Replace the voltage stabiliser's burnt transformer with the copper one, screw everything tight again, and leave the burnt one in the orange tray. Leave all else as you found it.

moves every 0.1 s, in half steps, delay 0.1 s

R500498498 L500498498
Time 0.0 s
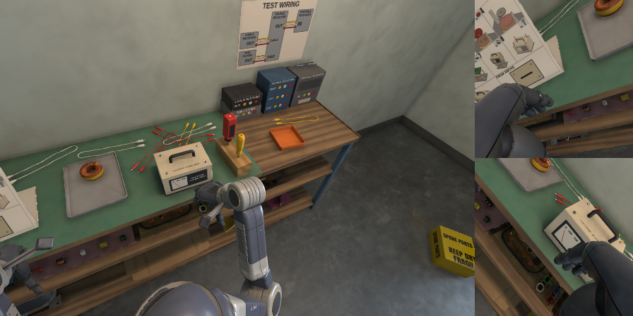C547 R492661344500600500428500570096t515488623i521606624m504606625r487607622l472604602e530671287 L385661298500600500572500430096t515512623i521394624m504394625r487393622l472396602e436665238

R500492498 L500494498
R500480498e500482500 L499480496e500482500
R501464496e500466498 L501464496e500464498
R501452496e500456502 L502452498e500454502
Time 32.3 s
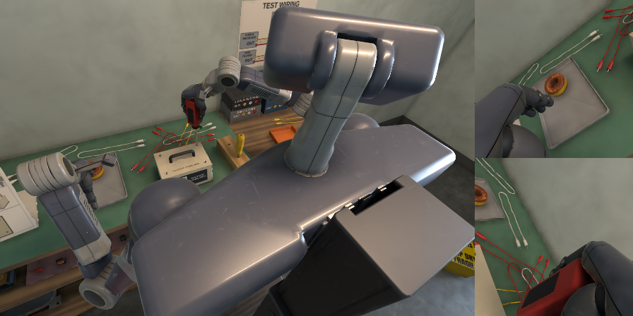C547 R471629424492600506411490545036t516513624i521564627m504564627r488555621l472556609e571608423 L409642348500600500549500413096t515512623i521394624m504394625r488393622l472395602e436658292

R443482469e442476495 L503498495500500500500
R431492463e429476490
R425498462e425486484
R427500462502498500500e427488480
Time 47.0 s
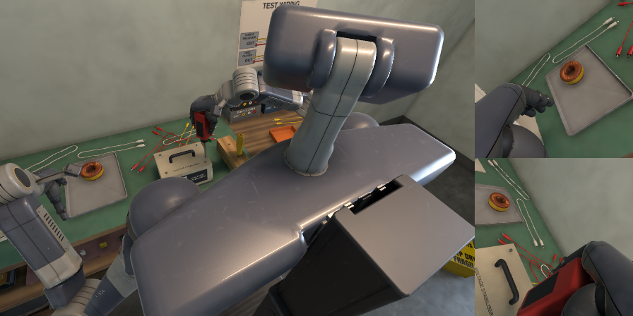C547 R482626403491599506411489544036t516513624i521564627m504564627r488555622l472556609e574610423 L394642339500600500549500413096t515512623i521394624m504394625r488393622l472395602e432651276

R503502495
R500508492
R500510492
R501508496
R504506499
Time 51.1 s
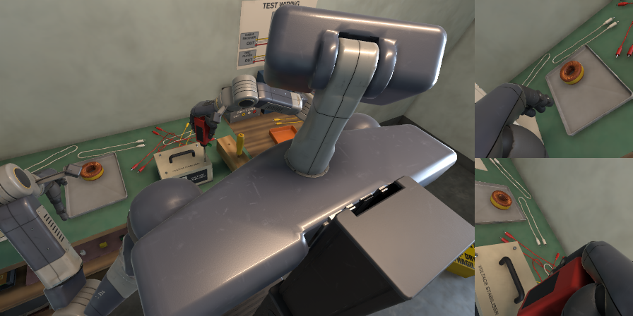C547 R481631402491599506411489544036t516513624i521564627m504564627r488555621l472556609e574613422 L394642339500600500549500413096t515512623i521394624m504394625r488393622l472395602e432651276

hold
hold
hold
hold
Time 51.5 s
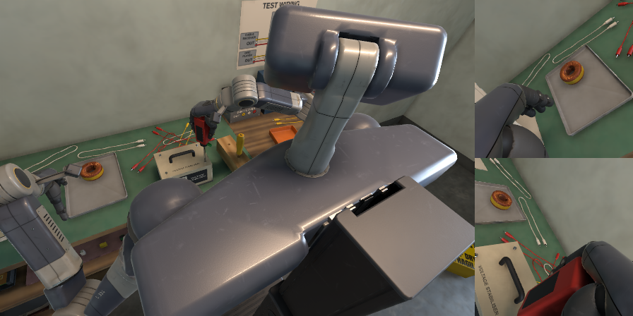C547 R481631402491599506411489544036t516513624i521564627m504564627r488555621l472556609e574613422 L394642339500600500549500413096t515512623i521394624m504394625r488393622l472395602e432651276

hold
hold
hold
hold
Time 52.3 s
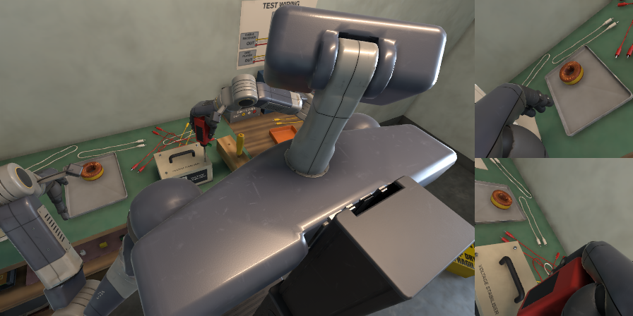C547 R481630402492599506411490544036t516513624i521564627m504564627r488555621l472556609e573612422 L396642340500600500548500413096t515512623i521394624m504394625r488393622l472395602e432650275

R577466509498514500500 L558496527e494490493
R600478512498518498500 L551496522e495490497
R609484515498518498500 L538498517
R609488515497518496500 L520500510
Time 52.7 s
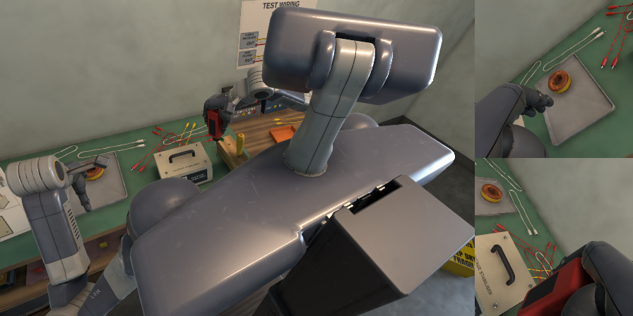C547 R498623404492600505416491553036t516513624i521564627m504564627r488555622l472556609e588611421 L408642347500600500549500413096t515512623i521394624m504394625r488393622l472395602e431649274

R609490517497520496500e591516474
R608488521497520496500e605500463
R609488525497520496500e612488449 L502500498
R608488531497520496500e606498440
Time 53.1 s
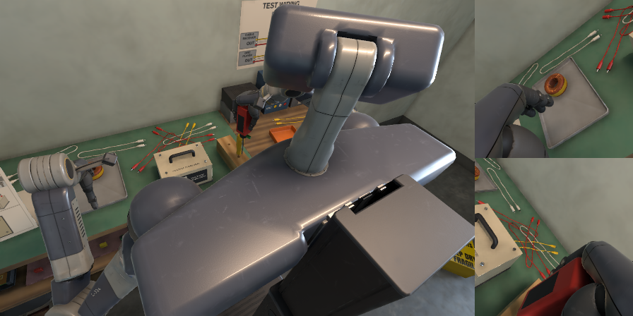C547 R519622408494600504423493564036t516513624i521564627m504564627r488555622l472556609e604613416 L409642348500600500548500413096t515512623i521394624m504394625r488393622l472395602e431649275

R604488540497518496500e600498429
R598488550495518495500e584500430
R593486557495520497500e561512439
R591488559497520496500e543516449
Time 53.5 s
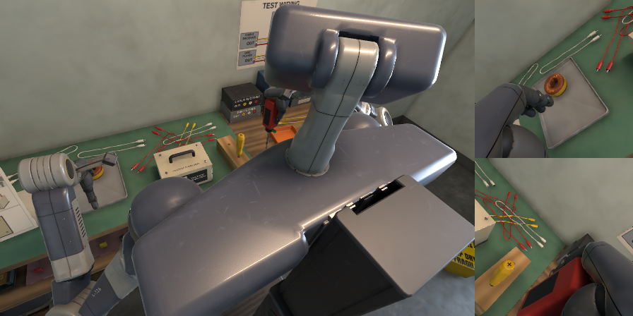C547 R542620417497600503433496574036t516513624i521564627m504564627r488555622l472556609e626613401 L410642347500600500548500413096t515512623i521394624m504394625r488393622l472395602e431649275

R590488559497520496500e534516456
R585488556497518496500e529506462
R580490551499516496500
R563490540499514496500
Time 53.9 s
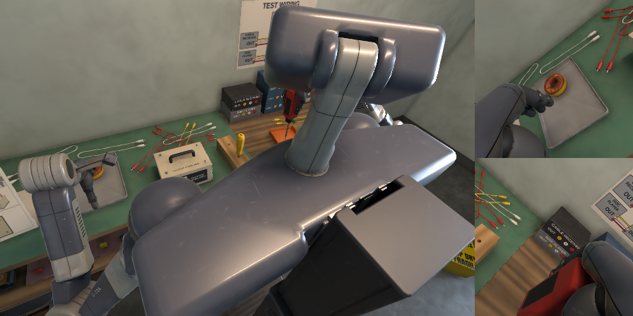C547 R564617432499600500446499584036t516513624i521564627m504564627r488555622l472556609e635616388 L410642348500600500548500413096t515512623i521394624m504394625r488393622l472395602e431649275

R545492530500510498500
R524494516
R507496503500502500500
hold
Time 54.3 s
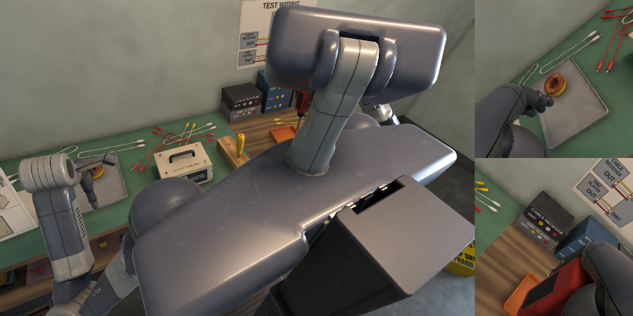C547 R572616438500600500451500587036t516513624i521564627m504564627r488555622l472556609e636616387 L410642348500600500548500413096t515512623i521394624m504394625r488393622l472395602e431649275

hold
hold
hold
R497496496
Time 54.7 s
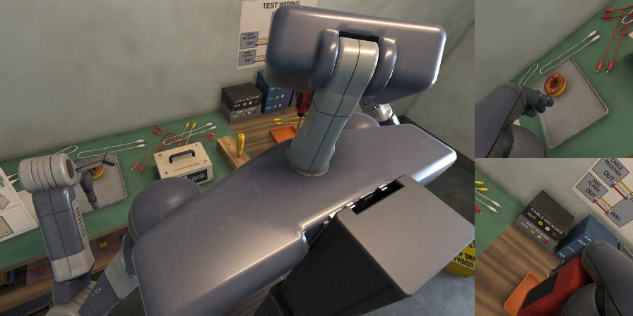C547 R572616437500600500451500587036t516513624i521564627m504564627r488555622l472556609e636616387 L410642348500600500548500413096t515512623i521394624m504394625r488393622l472395602e431649275

hold
hold
R500498498
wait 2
Lt517492502i501493497m500497500
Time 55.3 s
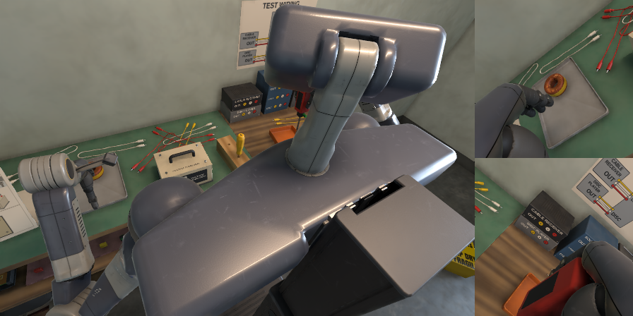C547 R571616437500600500451500587036t516513624i521564627m504564627r488555622l472556609e636616387 L410642348500600500548500413096t515512623i521394624m504394625r488393622l472395602e431649275

Lt548461497i502482491m500484497r499493498l499499499
Lt559431480i504469480m500468489r498479491l496494496
Lt537412460i505470477m500468486r496474486l493490492
Lt495420455i503482484m500472481r496473481l491485486
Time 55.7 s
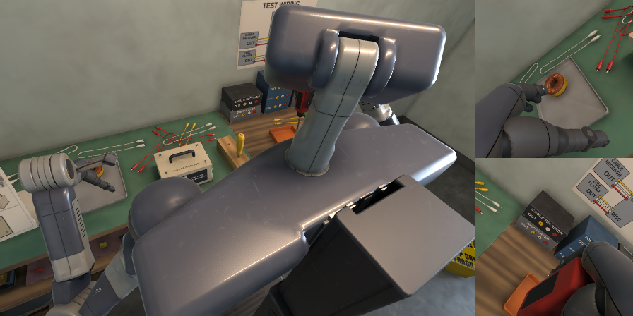C547 R571616437500600500451500587036t516513624i521564627m504564627r488555622l472556609e636616387 L410642348500600500549500413078t573462613i524370611m504369619r486378616l469391599e431649275

Lt477450470m500485488l493490490
Lt485482490i501495494m501493494r499494495l496493492
Lt494496499i500503501m501503502r500501501
Lt501501501i499526511m500521513r501512508l500502501
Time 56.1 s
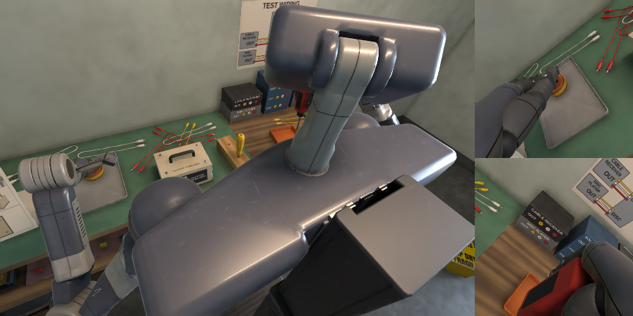C547 R571616437500600500451500587036t516513624i521564627m504564627r488555622l472556609e636616387 L410642348500600500549500413029t561400576i526362603m505350605r483359602l461378586e431649275

Lt502503502i497548507m500546514r502533513l502517511
Lt501503503i498548498m500554503r503551506l505537511
Lt504504502i499530490m500543493r503547496l506542502
Lt503502500r502526493l504532494
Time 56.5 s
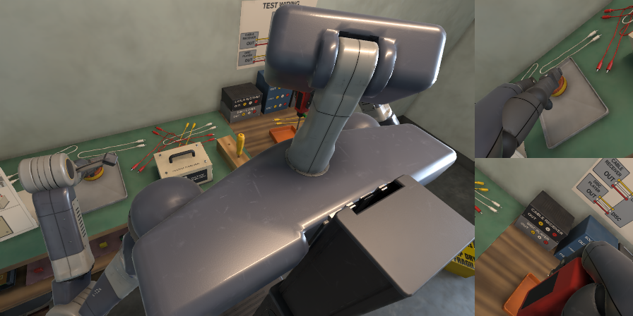C547 R571616437500600500451500587036t516513624i521564627m504564627r488555622l472556609e636616387 L410642348500600500549500413000t562402579i523416608m505409614r486411611l466415598e431649275

Lt502502501m500507497l502516494
Lr500503498
L504500501i499511494m500513494r500514492l502512494
L524502516500502502500i499513493m500514492r500515491l502512493e491488494
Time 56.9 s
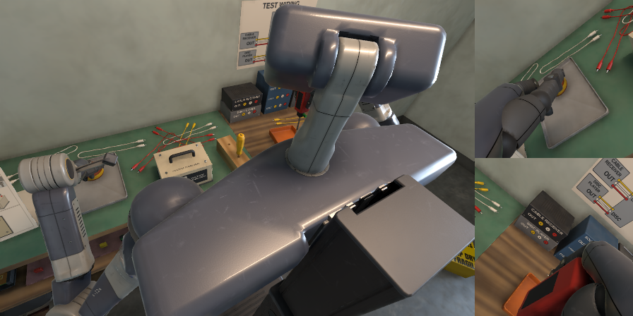C547 R571616437500600500451500587036t516513624i521564627m504564627r488555622l472556609e636616387 L410642348500600500549500413000t564404580i523420605m504416611r487421606l468431591e431649275

L546506534502502502500i499512492m500513492r501513492l501510493e487488498
L564510546504502501500i500503498m500503498r501503498l500502498e490498520
L574512554505502503500t498499499i500503498m500503497r500503498l500502498e492506540
L579512558505502503500t501500500i500501499m500502499e490506551
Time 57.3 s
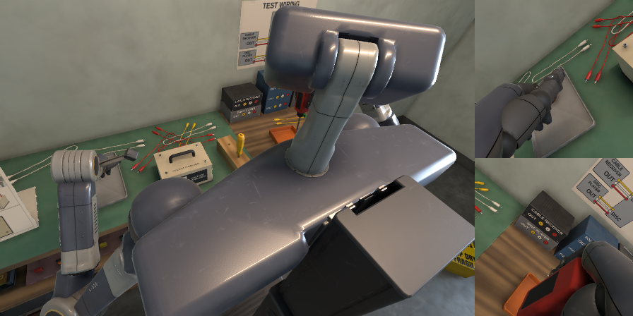C547 R571616437500600500451500587036t516513624i521564627m504564627r488555622l472556609e636616387 L421644356499600502547502412000t564404580i522433597m504430603r488436598l470442584e429648276

L579512558504502501500t501500500e487504558
L579512558506502501500e486502564
L577512558507502503500e488500570
L577512558505502503500e491496575
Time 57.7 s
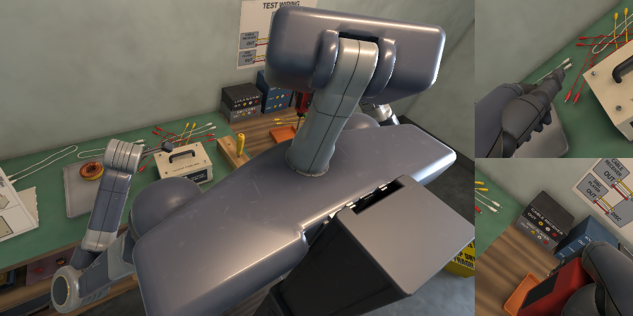C547 R571616437500600500451500587036t516513624i521564627m504564627r488555622l472556609e636616387 L438647370497600505546506411000t564404580i522435596m504433602r487438597l470444583e426649288

L579512558505502503500e496494582
L579512558507502503500e501494586
L577512556506502501500e507494586
L570510553504502501500e510494580
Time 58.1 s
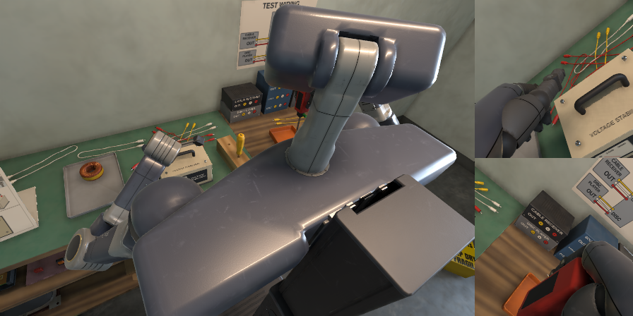C547 R571616437500600500451500587036t516513624i521564627m504564627r488555622l472556609e636616387 L457650385495599510544511411000t564404580i522435596m504433602r487438597l470444583e425647311

L560510547504502501500
L548508535504502501500
L533504522
L518500509
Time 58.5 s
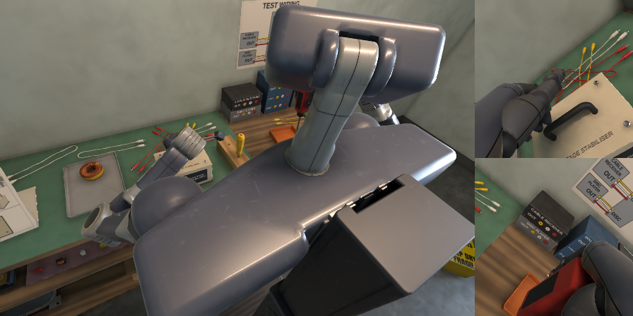C547 R571616438500600500451500587036t516513624i521564627m504564627r488555622l472556609e636616387 L468652393494599512543513411000t564404580i522435596m504433602r487438597l470444583e429646324

L504500501
hold
hold
hold
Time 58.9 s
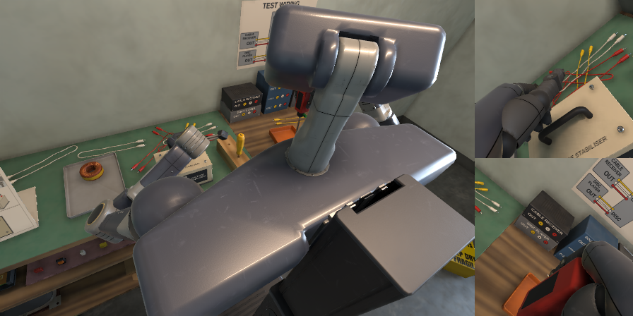C547 R571616437500600500451500587036t516513624i521564627m504564627r488555622l472556609e636616387 L469652394494599512543513411000t564404580i522435596m504433602r487438597l470444583e429646325

hold
L499498496
L497498495
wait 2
L500500498
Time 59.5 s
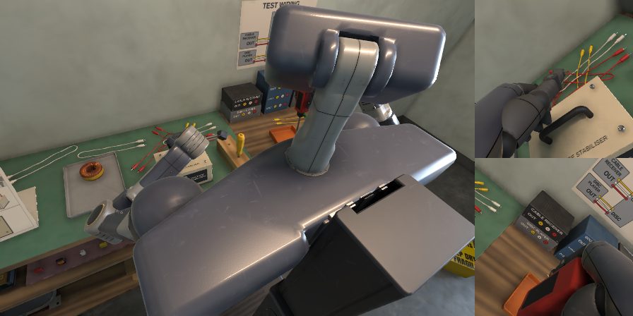C547 R571616437500600500451500587036t516513624i521564627m504564627r488555622l472556609e636616387 L469652394494599512543513411000t564404580i522435596m504433602r487438597l470444583e429646324

hold
Ll500506502
Ll501505502
Ll502505502
Ll501493505
Ll500490506
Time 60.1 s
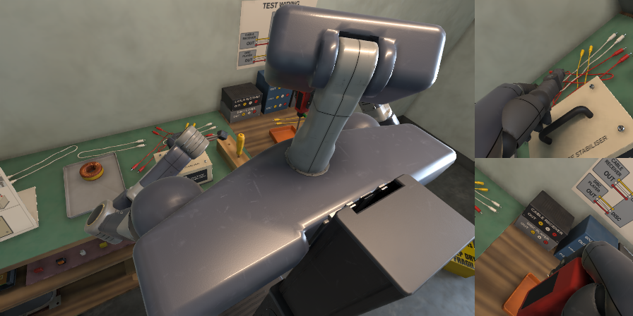C547 R571616437500600500451500587036t516513624i521564627m504564627r488555622l472556609e636616387 L469652394494599512543513411000t564404580i522435596m504433602r487438597l471449586e429646324

Ll499490506
Ll500494504
Ll500496504
Ll500496504
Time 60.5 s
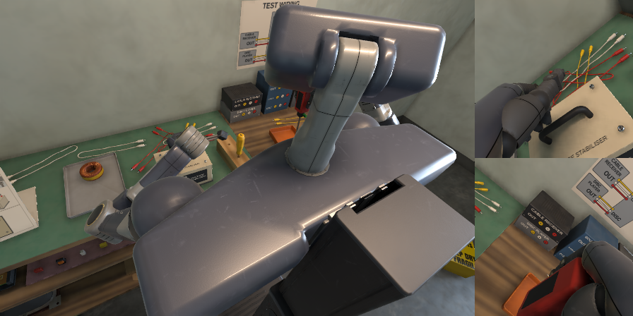C547 R571616437500600500451500587036t516513624i521564627m504564627r488555622l472556609e636616387 L469652394494599512543513411000t564404580i522435596m504433602r487438597l471437594e429646324

Ll500496503
Ll500496503
Ll500496503
Ll499497503
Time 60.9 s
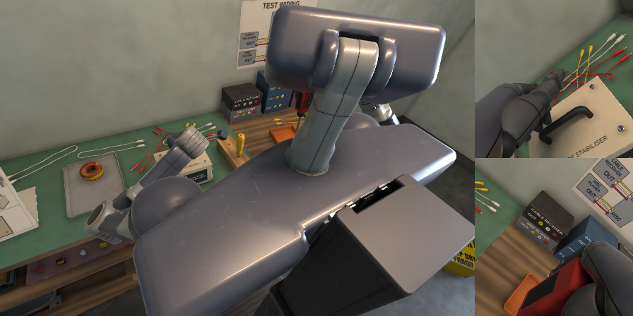C547 R571616437500600500451500587036t516513624i521564627m504564627r488555622l472556609e636616387 L469652394494599512543513411000t564404580i522435596m504433602r487438597l471432598e429646324

L492508512l499497503
L481524537l499496503
L474538552502500502500l500496502e498502490
L472546555l500495502
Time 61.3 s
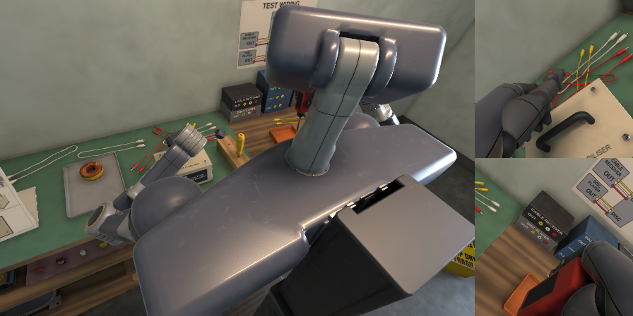C547 R571616437500600500451500587036t516513624i521564627m504564627r488555622l472556609e636616387 L466655399494599512543513411000t564404580i522434596m504433602r487438597l470427602e430646324

L478552541l500495502
L490558520l500496502
L500552498l500496501
L506536480l499495501
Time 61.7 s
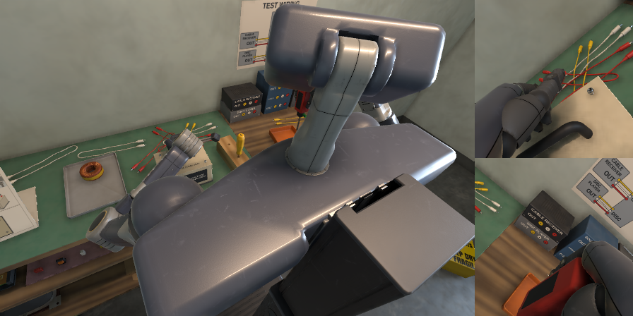C547 R571617438500600500451500587036t516513624i521564627m504564627r488555622l472556609e636616387 L463667407493599512543514411000t564404580i522434596m504433602r487438597l470421604e431649321

L512518469l499495501e503514475
L517506464l499496501
L512500469l500496501
L505498485l500495500
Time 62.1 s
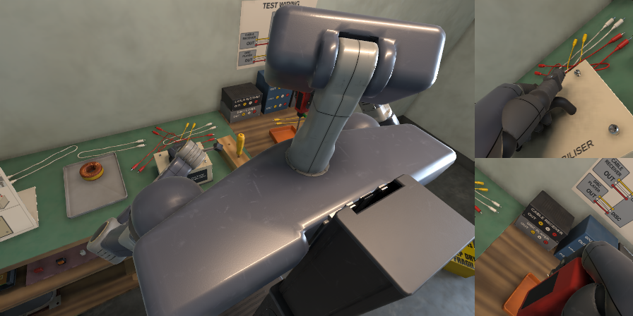C547 R571616437500600500451500587036t516513624i521564627m504564627r488555622l472556609e636616387 L466671401493599513543515411000t564404580i522434596m504433602r487438597l469415605e432653315

Ll500495500
Ll499495500
Ll499495500
L499494496495502497500l499495499
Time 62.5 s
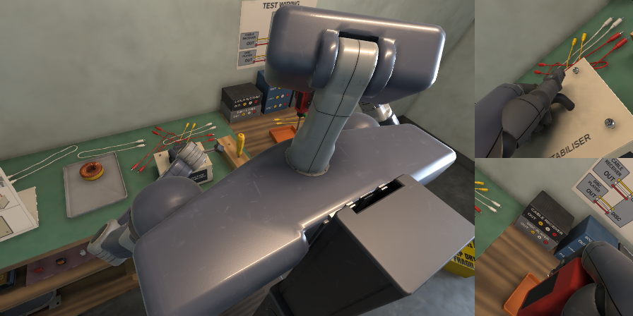C547 R571616438500600500451500587036t516513624i521564627m504564627r488555622l472556609e636616387 L466671400493599513543514411000t564404580i522434596m504433602r487438597l469408606e433654314

L499486494487504495500l499495499
L501478494482504491500l499495499
L501474496480502490500l500496499
L501474494480502492500l500495498
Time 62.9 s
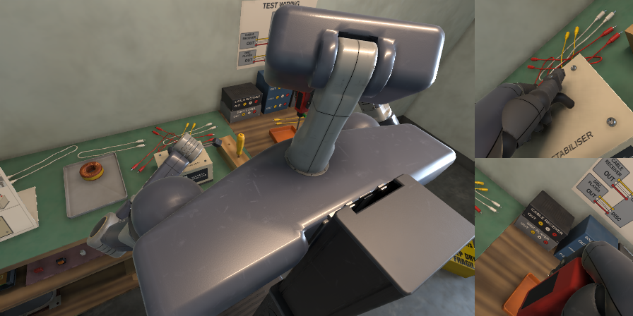C547 R571617438500600500451500587036t516513624i521564627m504564627r488555622l472556609e636616387 L466669399499600502542502409000t564404580i522434596m504433602r487438597l468401604e432651318

L501474494482504491500l499495498
L501476494484504493500l499495498
L499480496489502494500l499496498
L499486496491502496500
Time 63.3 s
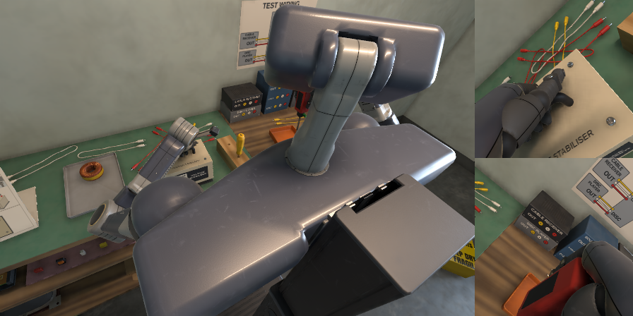C547 R571616438500600500451500587036t516513624i521564627m504564627r488555622l472556609e636616387 L467664398505599487539486409000t564404580i522434597m504433602r487437597l467395601e430646326

L499490496495502497500
Ri499477491m500486494 L499492496498500498500
hold
hold
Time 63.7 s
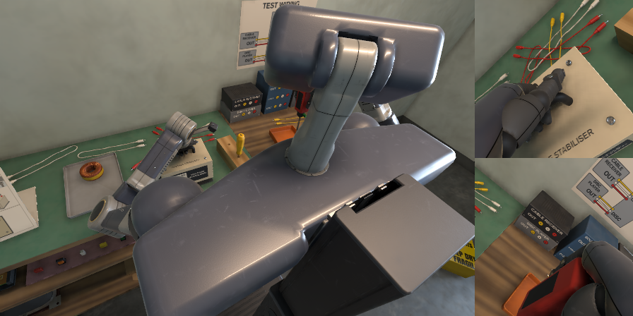C547 R571616438500600500451500587036t516513624i520564627m503564627r488555622l472556609e636616387 L467663397507598484538482409000t564404580i522434597m504433602r487437597l467393601e430645327

hold
hold
L500464498496500499500e490472522
L500430498491500496500e478440541
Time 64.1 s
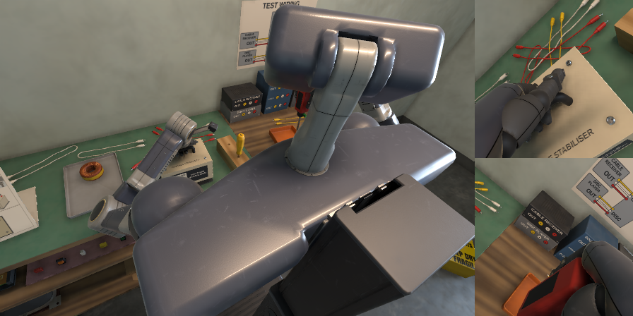C547 R571616437500600500451500587036t516513624i520564627m503563627r488555622l472556609e636616387 L467662397507598483538481410000t564404580i522434597m504433602r487437597l467393601e430645327

L500414498489500496500e468416545
L498416498489502496500e467406539
L493418506489502496500i500501499e472400534
L489424516491500496500e479402527
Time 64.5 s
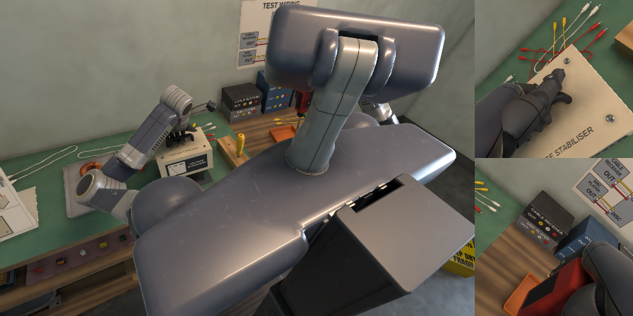C547 R571617438500600500451500587036t516513624i520564627m503563627r488555622l472556609e636616387 L466643398510596473537471412000t564404580i522434597m504433602r487437597l467393601e423623338

L482438534493500495500r500500499e486406521
L476454552495500497500e494410520
L467468570498500498500e505416524
L460478584e519440533
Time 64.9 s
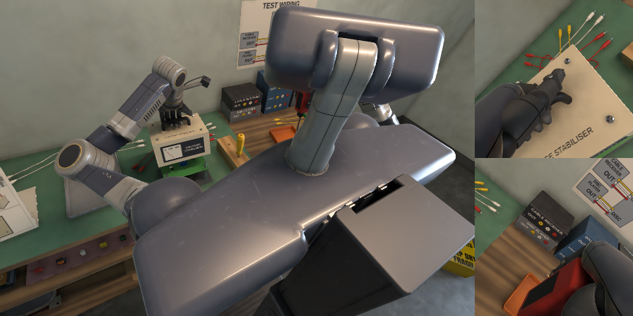C547 R571616437500600500451500587036t516513624i520564627m503563627r488555622l472556609e636616387 L462633409513594468536465413000t564404580i522434596m504433602r487437596l467393601e422603343

L455488593e531466541
Rt501536491 L456496595502500500500
L459510588
L463526579
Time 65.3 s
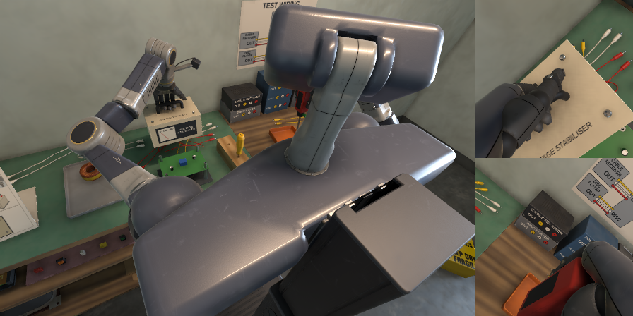C547 R571616438500600500451500587036t515513624i520564627m503564627r488555622l472556609e636616387 L454631428514593467535464414000t564404580i522434596m504433602r487437597l467393601e428598350

L468546562
L475562546
L483578528
L491586514
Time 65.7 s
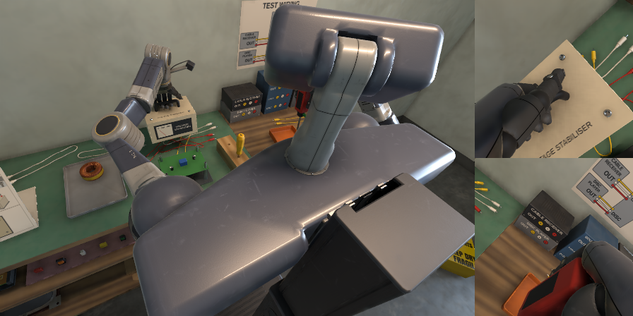C547 R571617438500600500451500587036t515513624i520564627m503564627r488555622l472556609e636616387 L448643441514593467535464414000t564404580i522434596m504433602r487437597l466393600e437600358

L497584505
L500574498
L501560496
L499548496
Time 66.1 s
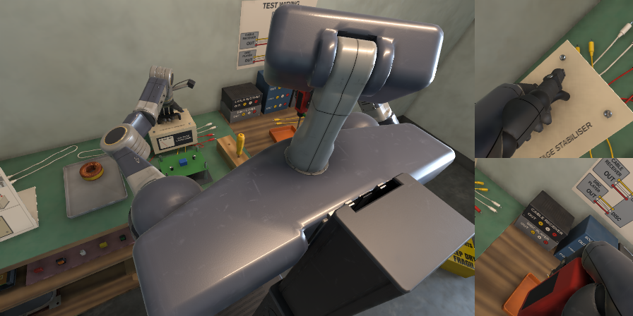C547 R571616438500600500451500587036t515513624i520564627m503564627r488555622l472556609e636616387 L447661443514594467535465413000t564404580i522434596m504433602r487437597l466393600e438610358

L499534496
L499522496
L500512498
L500508498
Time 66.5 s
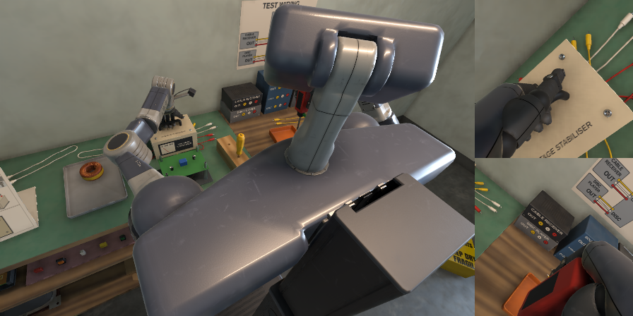C547 R571616437500600500451500587036t515513624i520564627m503564627r488555622l472556609e636616387 L447668443513594468536465413000t564404580i522435596m504433602r487437596l466393600e439614358

L499506496
Ll501500500
hold
Ll501499499
